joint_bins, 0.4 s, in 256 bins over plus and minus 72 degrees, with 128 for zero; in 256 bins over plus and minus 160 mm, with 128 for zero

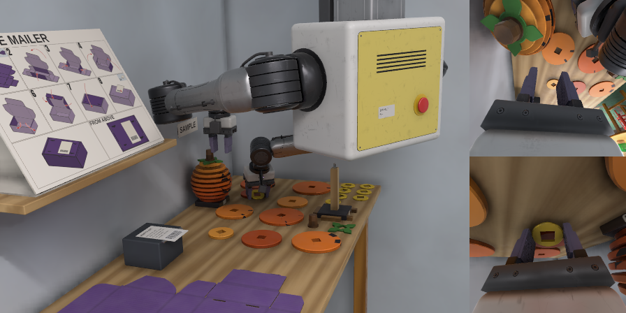R joints 50 21 -72 75 33 -76 -106, 608 -135 24, 35 -13 -93, 35 94 0, 51. L joints 79 12 -87 72 80 -87 5, 595 11 208, 0 0 -100, -82 -57 0, 36. Torso joints 391. Base. Camera -807 913 592, 80 -55 -24, -57 -82 -5

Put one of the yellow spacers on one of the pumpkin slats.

137 123 139 112 153 115 118 127 128 128 128 128 128 128 128 98 128 128 128 128
